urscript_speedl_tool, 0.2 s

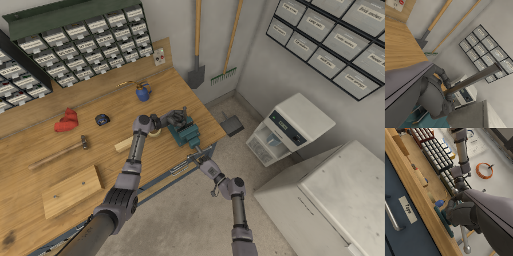R 40 844 238, -32 60 73, -65 -70 29, 0, tips 33 78 94, 26 109 122, 5 40 64, -11 38 59, -27 36 54. L -29 681 393, 95 22 -21, -15 -25 -96, 1, tips 15 -35 108, 22 -58 109, 5 -45 63, -12 -43 56, -28 -40 50. Base. Camera 1768, 0 89 46, 100 0 0

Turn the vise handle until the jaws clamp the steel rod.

speedl(in_tool([-0.096, 0.069, -0.067, 0.00, 0.00, 0.00]), a=5) # right
rq_move(255) # right
set_thumb([0.000, 0.000, 0.000]) # right
set_index([0.000, 0.007, -0.001]) # right
set_middle([0.000, 0.000, 0.000]) # right
set_ring([0.000, 0.000, 0.000]) # right
set_little([0.000, 0.000, 0.000]) # right
speedl(in_tool([-0.003, -0.003, -0.001, 0.00, 0.00, 0.00]), a=5) # left
rq_move(255) # left
set_thumb([0.000, 0.000, 0.000]) # left
set_index([0.000, 0.000, 0.000]) # left
set_middle([0.000, 0.000, 0.000]) # left
set_ring([0.000, 0.000, 0.000]) # left
set_little([0.000, 0.000, 0.000]) # left
set_base([0.000, 0.000, 0.00])
